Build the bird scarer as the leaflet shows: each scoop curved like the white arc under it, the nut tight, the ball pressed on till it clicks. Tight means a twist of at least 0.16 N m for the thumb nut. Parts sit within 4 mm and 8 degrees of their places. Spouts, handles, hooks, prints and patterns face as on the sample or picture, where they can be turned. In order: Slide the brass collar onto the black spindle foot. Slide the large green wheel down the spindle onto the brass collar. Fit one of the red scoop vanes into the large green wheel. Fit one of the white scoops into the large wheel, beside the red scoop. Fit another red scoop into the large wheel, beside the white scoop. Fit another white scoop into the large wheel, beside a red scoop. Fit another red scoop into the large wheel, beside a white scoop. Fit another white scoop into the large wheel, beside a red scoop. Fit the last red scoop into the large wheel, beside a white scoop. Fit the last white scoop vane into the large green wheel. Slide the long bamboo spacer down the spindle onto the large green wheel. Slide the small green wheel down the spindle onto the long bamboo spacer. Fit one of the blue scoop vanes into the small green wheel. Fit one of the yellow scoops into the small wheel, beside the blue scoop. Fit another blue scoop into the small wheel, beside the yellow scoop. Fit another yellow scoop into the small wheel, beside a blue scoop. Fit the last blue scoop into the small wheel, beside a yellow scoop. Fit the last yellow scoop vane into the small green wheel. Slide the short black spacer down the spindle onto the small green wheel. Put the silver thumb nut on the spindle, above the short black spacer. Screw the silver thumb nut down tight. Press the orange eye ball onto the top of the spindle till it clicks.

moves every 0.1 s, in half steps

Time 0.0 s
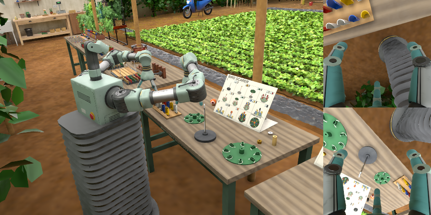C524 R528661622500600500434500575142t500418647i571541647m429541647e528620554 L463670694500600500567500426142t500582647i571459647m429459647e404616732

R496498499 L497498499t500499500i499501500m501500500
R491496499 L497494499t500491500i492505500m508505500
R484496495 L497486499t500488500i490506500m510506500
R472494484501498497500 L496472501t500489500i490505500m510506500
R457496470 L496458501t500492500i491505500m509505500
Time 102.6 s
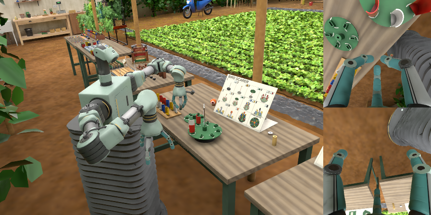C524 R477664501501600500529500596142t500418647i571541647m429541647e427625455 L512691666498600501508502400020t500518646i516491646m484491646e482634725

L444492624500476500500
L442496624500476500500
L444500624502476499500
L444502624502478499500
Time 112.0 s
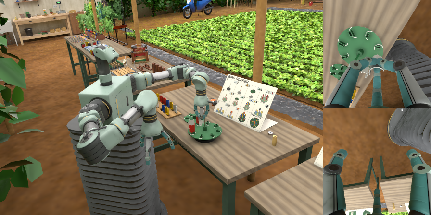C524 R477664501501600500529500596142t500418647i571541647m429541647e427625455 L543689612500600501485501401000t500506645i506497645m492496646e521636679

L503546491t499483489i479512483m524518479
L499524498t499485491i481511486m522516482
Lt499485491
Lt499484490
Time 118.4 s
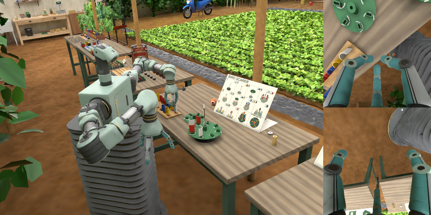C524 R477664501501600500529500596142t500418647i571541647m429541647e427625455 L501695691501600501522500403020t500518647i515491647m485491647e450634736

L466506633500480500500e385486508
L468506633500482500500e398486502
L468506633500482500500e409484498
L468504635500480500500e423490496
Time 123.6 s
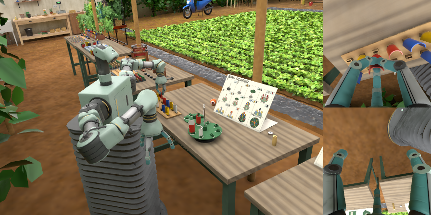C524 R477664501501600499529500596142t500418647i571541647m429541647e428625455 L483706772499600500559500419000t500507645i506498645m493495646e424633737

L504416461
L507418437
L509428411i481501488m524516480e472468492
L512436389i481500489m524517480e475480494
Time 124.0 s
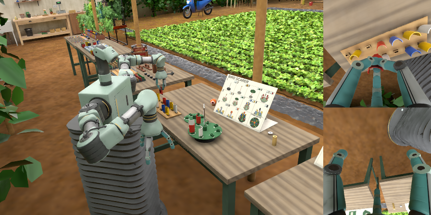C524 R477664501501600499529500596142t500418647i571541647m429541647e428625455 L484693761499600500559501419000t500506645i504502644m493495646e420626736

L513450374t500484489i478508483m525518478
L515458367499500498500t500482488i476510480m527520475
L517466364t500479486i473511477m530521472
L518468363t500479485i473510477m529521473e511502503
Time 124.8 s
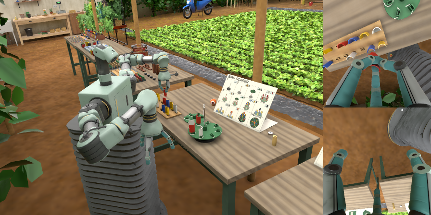C524 R477664501501600499529500596142t500418647i571541647m429541647e428625455 L491681716500600501558501419000t500506645i507506643m498494645e423625736

L524470366t500480486i473507479m522522476
L525470365t500479485i471507477m523523475
L525472365t500481488i473505481m520522479
L528472367t500480487i473506480m520523478
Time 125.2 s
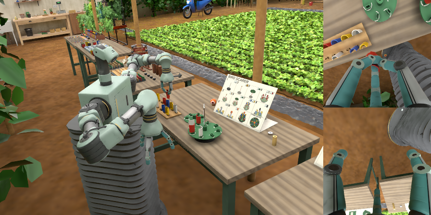C524 R477664501501600499529500596142t500418647i571541647m429541647e428625455 L496676693500600500558501419000t500506644i507507643m500493644e440628737

L530474368t500479486i471506478m521524476
L532474367t500481487i474505481m518523479
L536476366499502498500t500486492i479501488m512520486
L539476367t500486491m511521486
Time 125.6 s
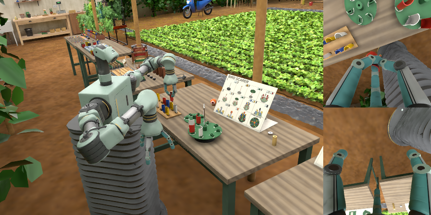C524 R477664501501600499529500596142t500418647i571541647m429541647e428625455 L502673671500600500558500418000t500506645i507507643m500493644e468634732

L544476370e676526407
L548478371e661514395
L553480373e644502386
Re503502501 L558484376e621488387
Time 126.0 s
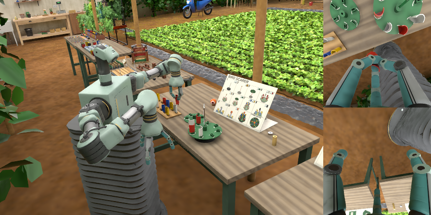C524 R477664501501600499529500596142t500418647i571541647m429541647e428625455 L511669649500600501558500418000t500506645i507507643m499493644e496637715

L568488385
L575492395
L587500411t500484490i478502486m514521484
L595508425t500482489i475504483m517523481e549484425
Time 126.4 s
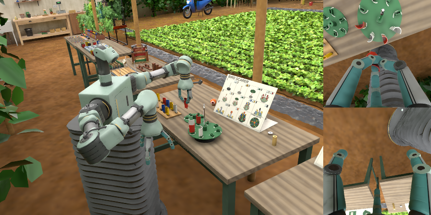C524 R477664501501600499529500596142t500418647i571541647m429541647e427625455 L525669632500600501558501418000t500506645i507507643m499493644e511634698

L605516436499502498500t500483489i476503484m515522482
L611526441t500482488i475504483m516523481
L614536442t500480486i473505480m518524478
L612550444t500479485i471506478m519525476
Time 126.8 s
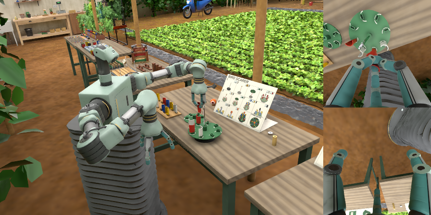C524 R477664501501600499529500596142t500418647i571541647m429541647e427625455 L543673621500600501557501418000t500506644i506507643m500493644e518633685

L603564449m519525477
L589578456
L567586467
L544586479t501478485m518526478
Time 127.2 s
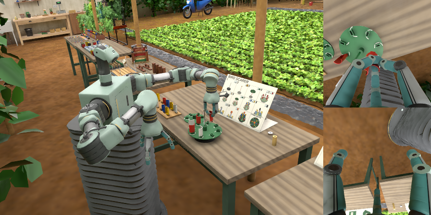C524 R477664501501600500529500596142t500418647i571541647m429541647e427625455 L558687613500600501557501418000t500506644i506507643m500494644e522638674

L522570491
L510550499t501480486i474504481m515525481
L503526501t501485490i479501487m508522487
Lt501485490
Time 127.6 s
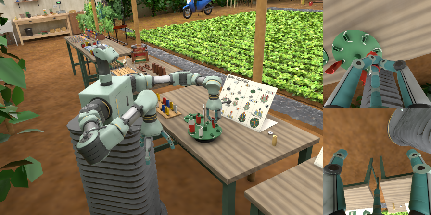C524 R476664501501600500529500596142t500418647i571541647m429541647e427625455 L561695613500600501557500418000t500506644i506507643m499494644e523644672

Lt501484490m508523488
Lt500486491m512520486
hold
hold
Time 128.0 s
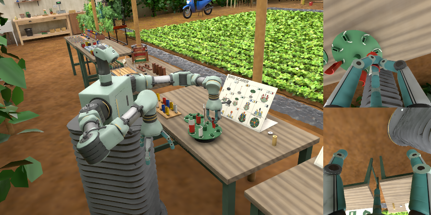C524 R477664501501600500529500596142t500418647i571541647m429541647e427625455 L561695613501600500557500418000t500506645i506507643m499494644e523644672

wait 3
L497498503
hold
hold
L499498503
hold
hold
L498490501
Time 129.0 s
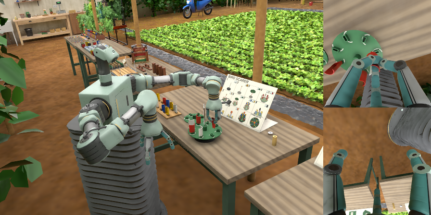C524 R477664501501600500529500596142t500418647i571541647m429541647e427625455 L561695613501600500557500418000t500506645i506507643m499494644e523644672

L498484501498494501500
L497480499496484501500e501504496
L496484499494470502500t501482488m510523486
L495492497495462504500t500485491m512520486
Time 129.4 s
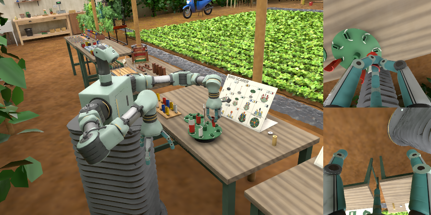C524 R476664501501600500529500596142t500418647i571541647m429541647e427625455 L561693613500600499563499422000t500506645i506507643m499494645e523644672

L492500496493458504500t501482488m510523486
L494502496493458504500t500485491m512520486
L495506497493458504500
L496506499494458506500t501482488m510523486
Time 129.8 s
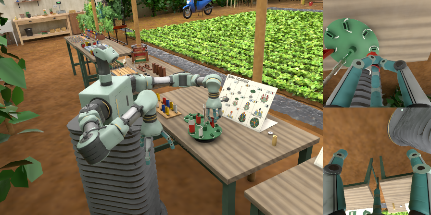C524 R477664501501600500529500596142t500418647i571541647m429541647e427625455 L560694612498600495580498440000t500506645i506507643m499494644e522648673

L496508499496460506500t500485491m512520486
L496512499496470506500t501482488m510523486
L497514499499482503500t500485491m512520486
L498512501498492501500
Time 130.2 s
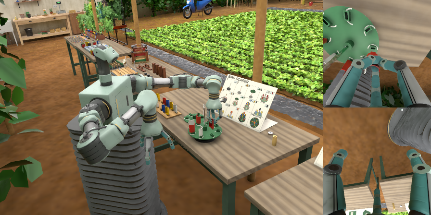C524 R477664501501600500529500596142t500418647i571541647m429541647e427625455 L559696611496600492590500457000t500506645i506507643m499494645e522651673

Lt501482488m510523486
Lt500485491m512520486
L498496501500500500500
Lt501482488m510523486
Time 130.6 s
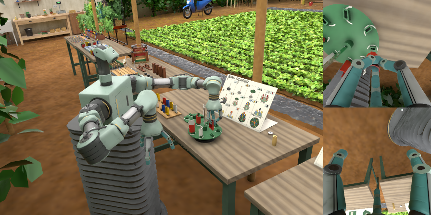C524 R477664501501600500529500596142t500418647i571541647m429541647e427625455 L559697611496600492591500458000t500506645i506507643m499494644e521652673

Lt500485491m512520486
hold
Lt501482488m510523486
Lt500485491m512520486
hold
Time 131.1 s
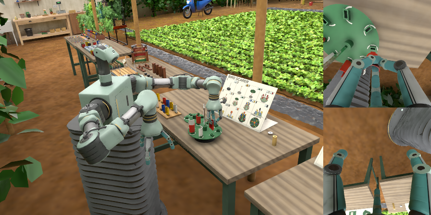C524 R477664501501600500529500596142t500418647i571541647m429541647e427625455 L559697611496600492591500458000t500506645i506507643m499494645e522651673

hold
L496508501501498497500t501482488m509523486
L496520501503498497500t500485491m512520486
L494534500503498497500t501482488m509523486
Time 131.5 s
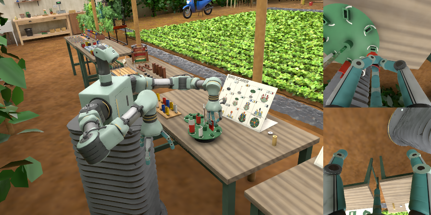C524 R476664501501600500529500596142t500418647i571541647m429541647e427625455 L559699611497600493591499459000t500506645i506507643m499494644e521652673

L496540499503498497500
L496540499
L496536501
L499532503t500486491m512520486
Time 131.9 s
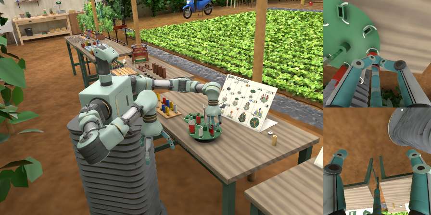C524 R477664501501600500529500596142t500418647i571541647m429541647e427625455 L559706611499600494591499459000t500506644i506507643m499494644e521656673

L499528503t501485491m510523487
L499528503t501484490i478502486m511524486
L497530503t501481488i475504483m513525483e496526493
L497526505t501479486i473505480m516526480
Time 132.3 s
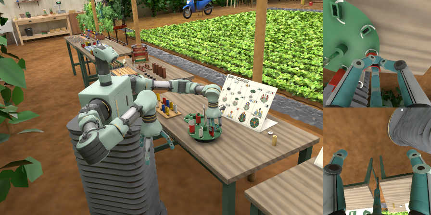C524 R476664501501600500529500596142t500418647i571541647m429541647e427625455 L559708610499600493591498459000t500507644i507507643m499494644e520658672

Lt501478484i472506478m517527478
Lt501478484m516527479
Lt501477484m515527480
hold
L497514505
L497508505t501477484i472505479m514528481
L497502505t501477484
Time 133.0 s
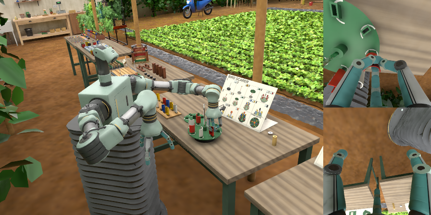C524 R476664501501600500529500596142t500418647i571541647m429541647e427625455 L559709611499600493591498459000t500507644i506507642m500494644e520659672

L497496505t501477484m513528481
L497490505t501482488i479507485m513521485
Lt500494497i492502496m505506496
Lt500501500i501500500m499500500
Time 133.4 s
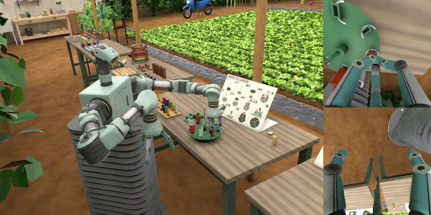C524 R477664501501600500529500596142t500418647i571541647m429541647e427625455 L559708611498600494591499459000t500507645i506508643m500493644e520659672

Lt500502500i502498500m498499500
Lt500503500i502497500m497499500
Lt500504499i501497499m497499499
Lt500504501i504494501m491499501
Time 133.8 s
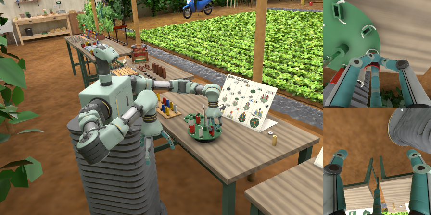C524 R476664501501600500529500596142t500418647i571541647m429541647e427625455 L559708611499600494591499459007t500510644i512507643m497492644e520658672

Lt500505502i502489503m489498502
L498494501t500504502i502490503m491499502
L498486501i500491502m492501502
L498472501i502495502m494502502
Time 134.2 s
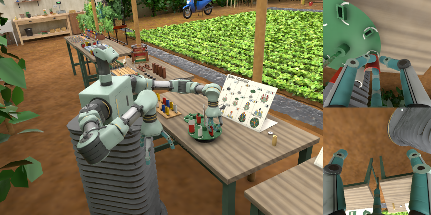C524 R477664501501600500529500596142t500418647i571541647m429541647e427625455 L559707611499600494591499459015t500515646i514496646m487489646e520658673

L496446501t500501500i500495501m494503501
L492420502t500503501i502495501m494503501
L482392510500504500500t500503500i501495500m495503500
L470380516500508500500i501497500m497501500
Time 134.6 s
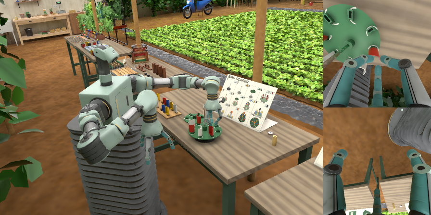C524 R477664501501600500529500596142t500418647i571541647m429541647e427625455 L558693612499600494591499458022t500518647i516490647m481492647e521651673

L452382528502522499500t500501500i500500499m502499500
L440394536501534497500
L426412543501544497500i500501500m503499499e483450550
L415426549501546497500
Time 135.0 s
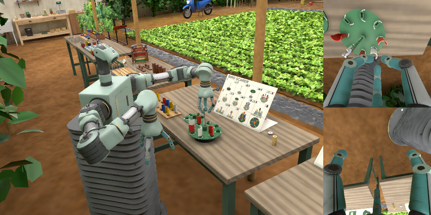C524 R476664501501600500529500596142t500418647i571541647m429541647e427625455 L548676618499600495581497442021t500518647i516491646m484491647e520639681

L409444551501546497500
L408458553502544499500
L417474555500542500500
L426488558500538500500
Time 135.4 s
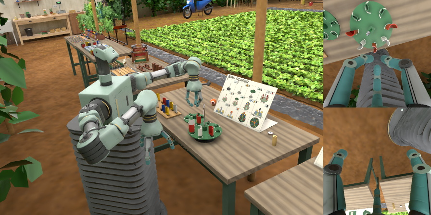C524 R476664501501600500529500596142t500418647i571541647m429541647e427625455 L533670626499600495563497423021t500518647i516491647m484491646e515634691

L433502572500540500500
L436514586502542499500
L437524598502546499500
L441528603501548497500
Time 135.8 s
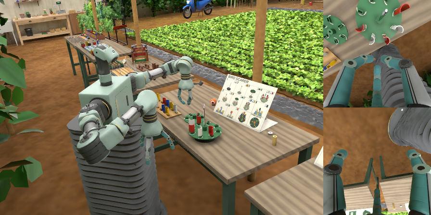C524 R477664501501600500529500596142t500418647i571541647m429541647e427625455 L522672641499600496542497409021t500518647i516491647m484491646e505635705

L446530606501548497500
L449532607502548499500
L451534607502548499500
L453536606502548499500
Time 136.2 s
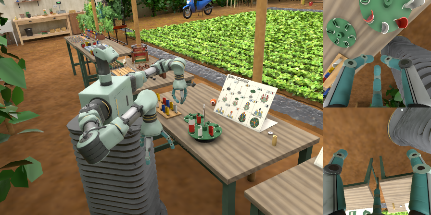C524 R477664501501600500529500596142t500418647i571541647m429541647e427625455 L514678659499600497515497401021t500518647i516491647m484491646e488636721

L455536605501548497500
L455536607502548499500
L455536607502548499500
L457536607502548499500
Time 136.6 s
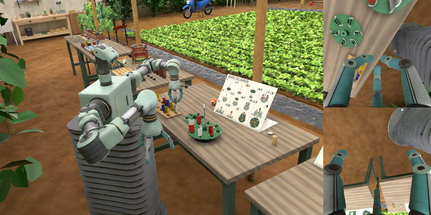C524 R477664501501600500529500596142t500418647i571541647m429541647e427625455 L507685677499600498487498401021t500518647i516491647m484491646e467635732

L457538607501548497500
L460538608501548497500
L460538608502550499500
L460540608502550499500
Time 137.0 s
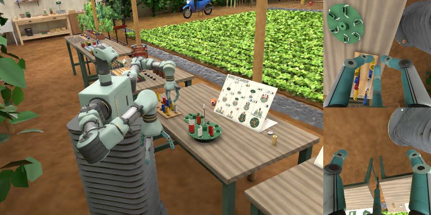C524 R476664501501600500529500596142t500418647i571541647m429541647e427625455 L500692695499600498460498408021t500518647i516491647m484491646e445632737

L461544605502550499500
L461548601502548499500e420486501
L466554589502542499500e441494498
L473558572502534499500
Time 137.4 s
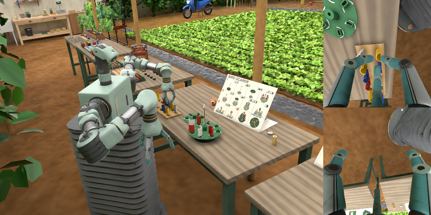C524 R477664501501600500529500596142t500418647i571541647m429541647e428625455 L494700712499600499437499422021t500518647i516491647m484491646e431629737

L481554546502522499500
L489540525
L494520508
hold
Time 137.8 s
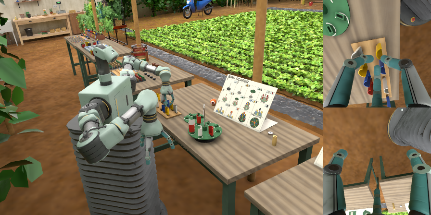C524 R477664501501600499529500596142t500418647i571541647m429541647e428625455 L492707716499600500432499427021t500518647i516491647m484491646e428629737

L497500499
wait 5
L499496498
hold
hold
hold
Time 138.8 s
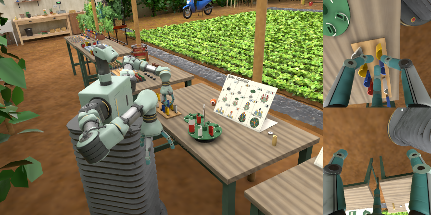C524 R477664501501600499529500596142t500418647i571541647m429541647e428625455 L492707716499600500432499427021t500518647i516491647m484491646e428629737

L496490506
L490484516
L477480539
L464482564
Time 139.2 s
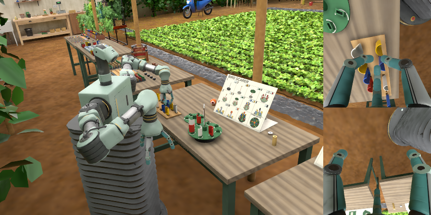C524 R477664501501600499529500596142t500418647i571541647m429541647e428625455 L491705720499600500432499427021t500518647i516491647m484491646e426628737

L451486590e436484490
L443492609501500497500e432486486
L438496619e441488486
L439498621e449490487
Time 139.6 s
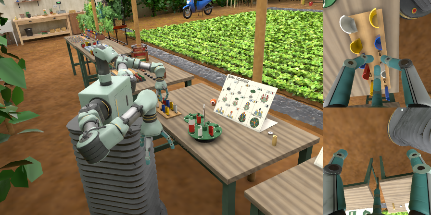C524 R476664501501600499529500596142t500418647i571541647m429541647e428625455 L481704738500600500432500427021t500518647i516491647m484491646e415625735

L443502609e465492490
L451506594e475500494
L463512567
L476514542
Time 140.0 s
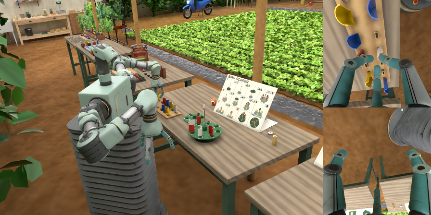C524 R477664501501600499529500596142t500418647i571541647m429541647e428625455 L474706753501600500432500427021t500518647i516491647m484491646e410625733

L487510519
L494504508
hold
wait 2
L496506501
